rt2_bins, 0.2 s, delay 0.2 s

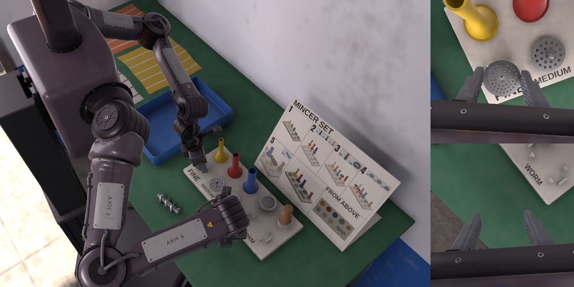R 222 -418 162, 10 18 -98, 86 -51 0, 60. L 333 -109 62, 20 -7 -98, -35 -94 0, 52. Base. Camera -53 -831 1267, 31 51 -80, 85 -53 -1

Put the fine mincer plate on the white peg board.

0 128 128 128 128 128 128 116 128 128 124 128 128 128 150 128 128 128
